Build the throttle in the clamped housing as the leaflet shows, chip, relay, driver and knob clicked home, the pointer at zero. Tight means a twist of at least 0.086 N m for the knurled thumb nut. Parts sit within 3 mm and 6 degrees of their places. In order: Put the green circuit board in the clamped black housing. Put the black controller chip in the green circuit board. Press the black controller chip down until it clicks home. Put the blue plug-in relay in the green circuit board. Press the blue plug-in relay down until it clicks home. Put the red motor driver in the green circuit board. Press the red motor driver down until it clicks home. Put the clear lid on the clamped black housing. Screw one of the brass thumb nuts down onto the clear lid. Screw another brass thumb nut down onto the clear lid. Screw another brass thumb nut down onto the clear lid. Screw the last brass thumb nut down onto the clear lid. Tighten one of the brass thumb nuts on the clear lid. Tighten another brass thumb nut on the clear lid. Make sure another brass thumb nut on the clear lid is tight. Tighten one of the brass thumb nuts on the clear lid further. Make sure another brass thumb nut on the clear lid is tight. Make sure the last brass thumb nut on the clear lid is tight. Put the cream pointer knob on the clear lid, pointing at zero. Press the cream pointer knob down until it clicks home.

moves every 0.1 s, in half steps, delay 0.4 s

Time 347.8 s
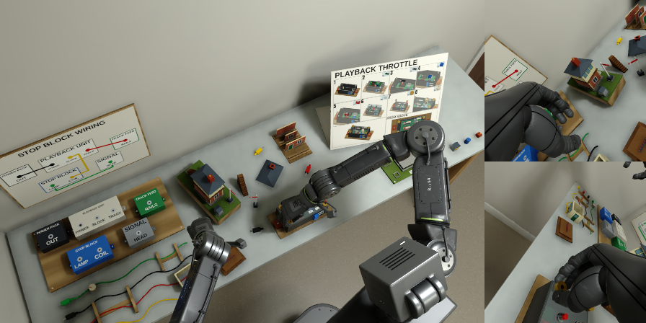C561 R544832380502600501406502467008t512530604i520549605m505551604r492534548l482533544e628754407 L481794352500600501535501406024t513479604i520443605m505442605r492466555l482467550e473743257

R497496503504652506500e354458482
R497498503505652504500e320392445
R501498504506652502500e315366410
R503496505506652500500e334376391
R504494506507642498500e370412396
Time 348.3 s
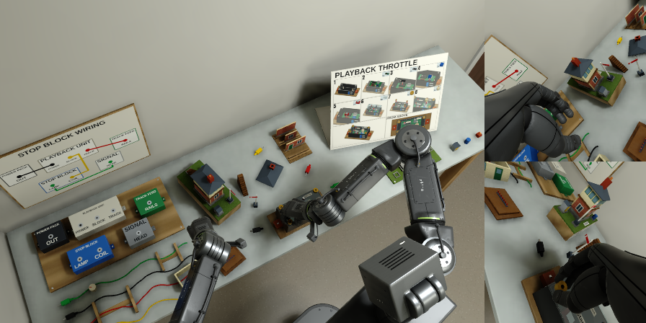C561 R544832379502600498421503561008t512530604i521549605m505551604r492535547l482534543e622763409 L481794352500600501535501406024t513479604i520443605m505442605r492466555l482467550e473743257

R505496504507626498500t503510497i499496499r500501499l500501500e400438406
R505496504504590499500t501505499i499498500r500501500e432456425
R504496501t499500500i500500499m500501500r500499500l500499500e461466447
R504494501502498501500t500499500i500501500r500499500l500499500e487472468
R503494499500452500500i500502500m500502500e509474486
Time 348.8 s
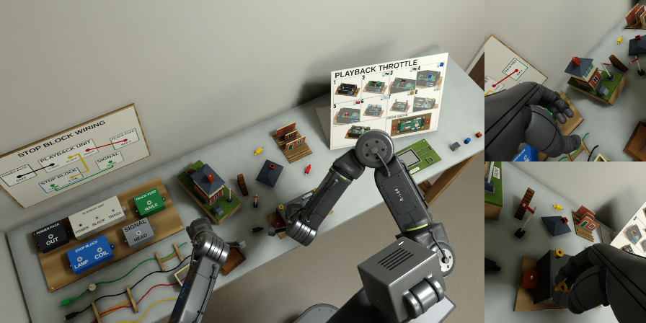C561 R543832379500600499515501599008t512529604i520548605m505551604r492535547l482534543e588742394 L480794352500600501535501406024t513479604i520443605m505442605r492466555l482467550e473742257

R504496499500408500500t501499499i500502500m500502500
R505498497500378500500i500502500m500501500e567498547
R505498497500360500500m500499500e598516574
R505500497500352500500m500499500e637554604
R505500497499348502500e670588610
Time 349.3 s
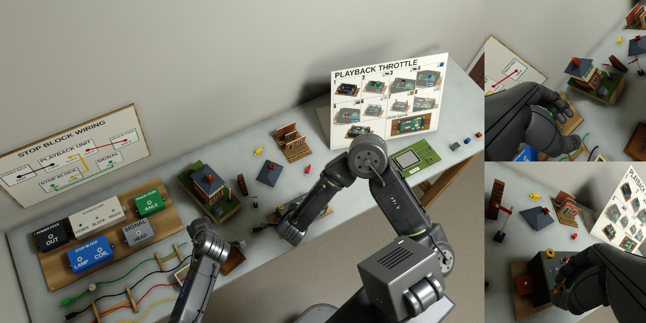C561 R543832380500600500533500594012t512526605i520550605m505552604r492535547l481534543e581734383 L481794353500600501535500406024t513479604i520443605m505442605r492466555l482467550e473743257

R504498499499348502500i500501500r500500501l501500501e690612600
R506498502501350503500t500499500i500502500m500501500r500500503l501499502e681614570
R508500502501350503500e638570535
R503498503500368506500t500499501m500501501e573508503
R499496502498396508500r500499501l500500501
